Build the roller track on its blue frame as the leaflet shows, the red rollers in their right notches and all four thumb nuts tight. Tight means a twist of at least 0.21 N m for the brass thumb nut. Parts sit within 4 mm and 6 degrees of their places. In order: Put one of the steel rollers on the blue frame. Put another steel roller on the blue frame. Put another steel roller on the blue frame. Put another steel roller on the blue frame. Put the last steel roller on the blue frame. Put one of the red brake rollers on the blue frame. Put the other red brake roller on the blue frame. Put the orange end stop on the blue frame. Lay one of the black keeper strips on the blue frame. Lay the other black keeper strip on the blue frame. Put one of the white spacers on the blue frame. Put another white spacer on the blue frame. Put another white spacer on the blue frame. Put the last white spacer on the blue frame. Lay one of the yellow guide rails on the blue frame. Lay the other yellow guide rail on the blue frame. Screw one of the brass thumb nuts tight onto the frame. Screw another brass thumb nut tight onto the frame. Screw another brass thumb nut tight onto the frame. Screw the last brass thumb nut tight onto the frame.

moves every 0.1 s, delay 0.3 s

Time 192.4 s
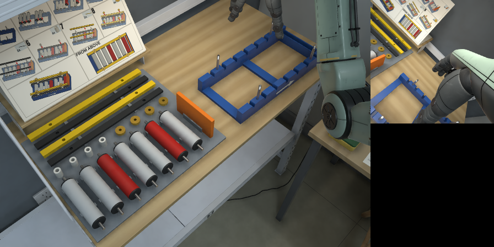C553 R547644441500600500418500557115t519487648i527625649m505626650r484626645e586640361

hold
Rm500498500
Ri497500500m500477498r500488501
Ri495500500m501448482r500451492
Ri493500499m502437455r502431465
Rm502456451r503443438
Rm502482466r504475447
Rm501496487r501495472
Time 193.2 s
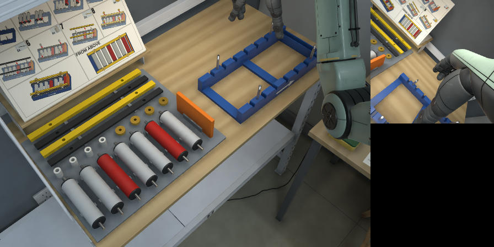C553 R547644441500600500418500557105t519487648i524625649m505597645r484605646e586640361

Rm500498492
Rm500500494
Rm500500496
R500501500e500498498
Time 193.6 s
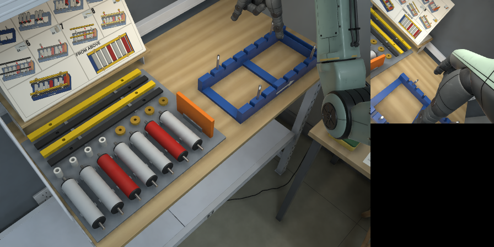C553 R547644441500600500418500557081t520487647i520621650m508553595r487549582e586640361

Re501495496
Re501493494
Re501492493
Re501491493
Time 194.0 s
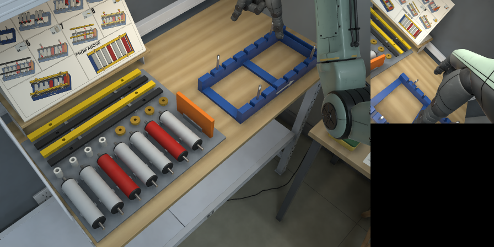C553 R547644441500600500418500557081t520487647i520621650m508553590r487548580e586639361

Re501490492
Re501489492
Re501488492
Re501489492
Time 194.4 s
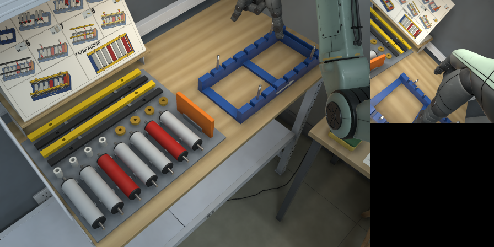C553 R547644441500600500418500557081t520487647i520621650m508553590r487548580e586636358

R500500499e501490493
R500499500e501492495
R500499500e500494497
hold
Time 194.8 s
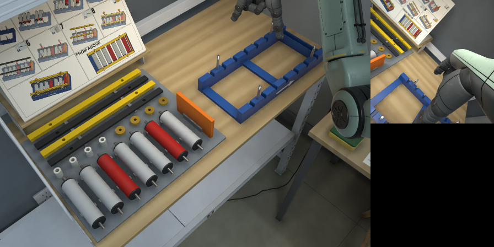C553 R547644441500600500418500557081t520487647i520621650m508553590r487548580e587630355

hold
hold
hold
R496501485500501500500t500502500i500499500
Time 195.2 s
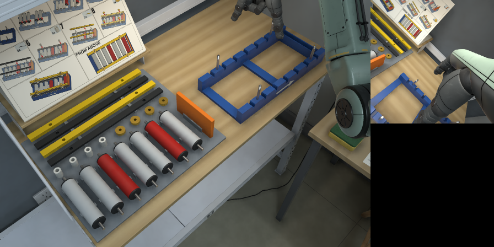C553 R547644441500600500418500557081t520487647i520621650m508553590r487548580e587628353

R493504470500503501500t500505501i500496500
R490507458499508502500t500508501i500494500
R489507452498513503500t500509501i500494499
R488508449497515504500t500510500
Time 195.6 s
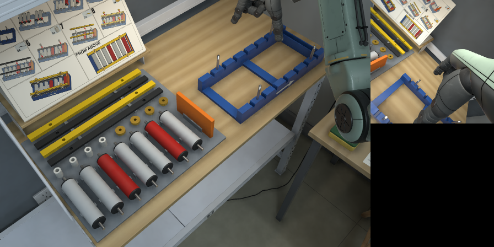C553 R546645437500600500419500558077t520489648i520617651m508553590r487548580e587629351

R488509448497515504500t500510500
R488509448497515504500t500510500i500497499
R488509448497515504500t500510500i500493500
R488509448497515504500t500511500i500491500
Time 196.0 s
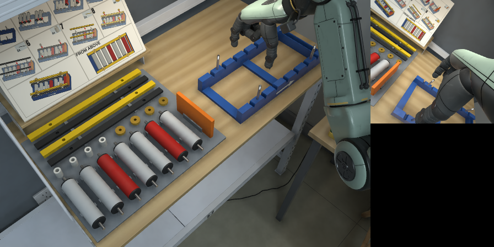C553 R541648415494600498432497573061t520501649i520609651m508553590r487548580e586641334

R488509447497515504500t500510500i500490500
R488509447497515504500t500510500i500490500
R489509449497515504500t500509500i500489500
R489508451497515504500t500509500i500490500
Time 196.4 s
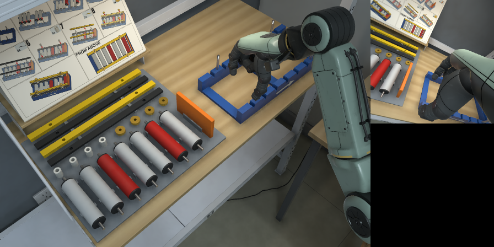C553 R535652392487599497451496587044t520514649i520600650m508553590r487548580e588650311

R489508452497514503500t500505499i500492499m500500499r500500499
R489508455498513503500t500498500i500498500m500500501
R490507458498512503500t500499500i500499500m500500501
R491507460497510503500t500502500i500496500m500500501
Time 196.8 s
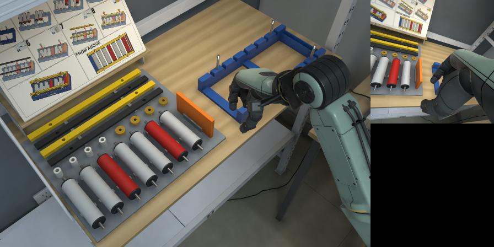C553 R530655370481598498473497596026t520525649i520587650m508553589r487548580e595653291

R491507461497509503500t501514498i502485497m500500497r500501498
R491507462498508503500t500501500i499500500m500500499r500500501
R491507463498506502500t500498501m500500501r500500501
R491506465t499495501
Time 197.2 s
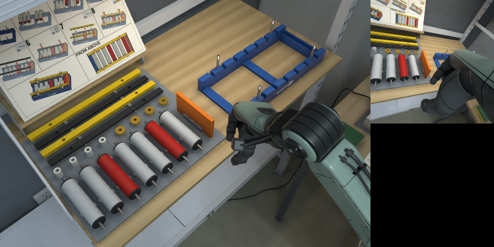C553 R526658351476597499491498600023t520526648i520583650m508552590r487548579e605653283

R493505475m500500501
R497503489i500501500
hold
hold
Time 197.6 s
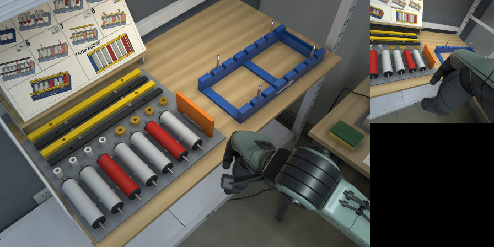C553 R522661335474596501499499600022t520527649i520584650m508552590r487548580e611652283

hold
B500500504
B500500514
B500500527
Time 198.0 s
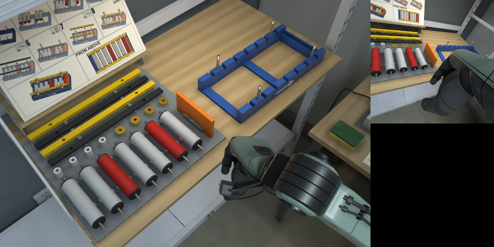C553 R522661334474596500498500600023t520527649i520585650m508552590r487548580e612652283

B500500539
R499500499 B500500549
B500500555
B500500557
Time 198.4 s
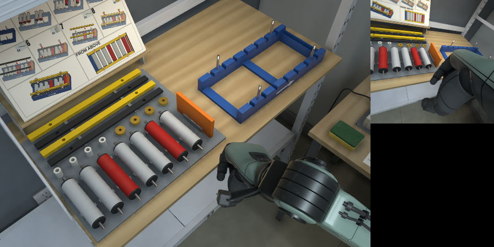C553 R519661329474596498493500600023t519527649i520585650m508552590r487548580e612652283

B500500556
B500500551
B500500542
B500500531
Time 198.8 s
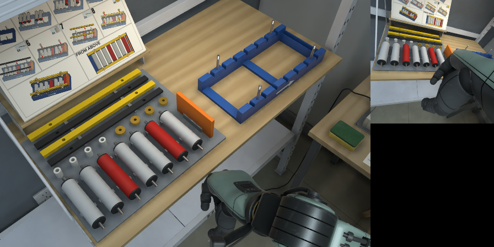C553 R511661311475597494476500597023t519527649i520585650m508552590r487548580e610652283

B500500518
R500500501
B501500496
B503500488
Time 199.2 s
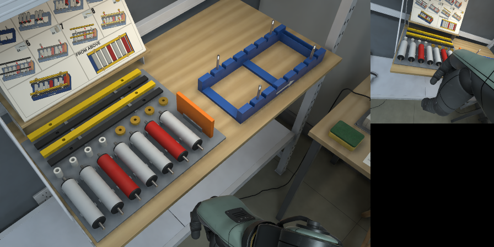C553 R507661299476597491465500594023t519527649i520585650m508552590r487548580e609652282

B504500482
B505500477
R500500501 B507500471
B509500465
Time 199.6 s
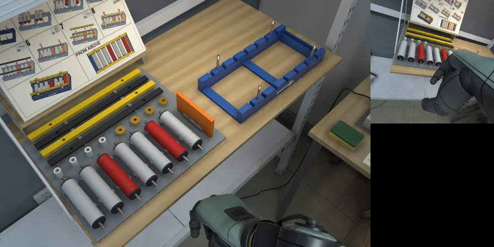C553 R507661301475597491466500594023t519527649i520585650m508552590r487548580e609652282

B510500460
B511500456
R500500501 B512499452
B513499447
